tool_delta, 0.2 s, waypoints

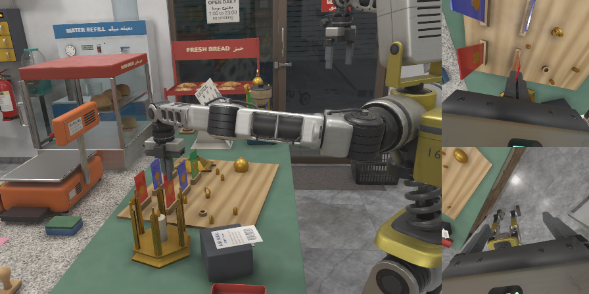R 402 187 1311, 0 100 0, 76 0 65, 110. L -189 474 1057, 0 100 0, 96 0 -30, 2. Base. Camera 603, -2 34 94, 100 5 0

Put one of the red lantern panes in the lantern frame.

R500501500 L490503470500500499498 B500500500
